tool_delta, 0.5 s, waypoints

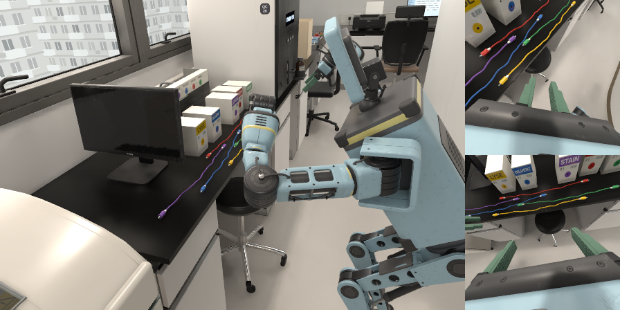R 297 400 1410, -64 75 17, 27 1 96, 110. L 72 517 1190, -5 76 65, 100 0 8, 28. Base. Camera 1504, -3 45 89, 100 6 0

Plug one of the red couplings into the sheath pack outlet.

R500500500 L525531522496501504500
